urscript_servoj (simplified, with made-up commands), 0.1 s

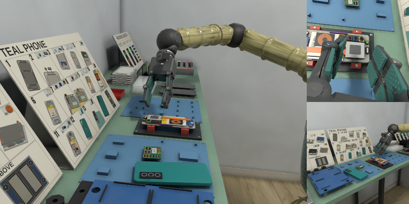R joints 104 27 85 105 -54 -51 -30, 639 183 77, -16 66 -73, 98 17 -6, 48. Torso joints 442. Camera 309 859 338, 42 -84 -34, -89 -46 4
servoj([1.8234, 0.4794, 1.4835, 1.8397, -0.9497, -0.8887, -0.5237])
rq_move(146)
set_torso([0.442])

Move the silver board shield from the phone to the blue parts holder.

servoj([1.7684, 0.4515, 1.5305, 1.7951, -0.8983, -0.9451, -0.6805])
